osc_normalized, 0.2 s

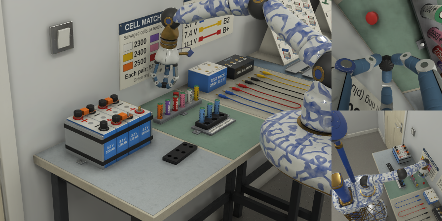R 685 -4 78, 9 0 -100, -51 86 -5, 18, tips 0 -17 146, 14 8 146, -15 9 146. Base. Camera -509 1455 853, 57 -70 -43, -77 -64 2

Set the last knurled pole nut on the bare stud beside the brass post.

[-0.059, 0.137, 0.282, -0.024, -0.245, 0.224, 0.95, 0.000, 0.000, 0.000, 0.000, 0.000, 0.000, 0.000, 0.000, 0.000, 0.000, 0.000, 0.000]
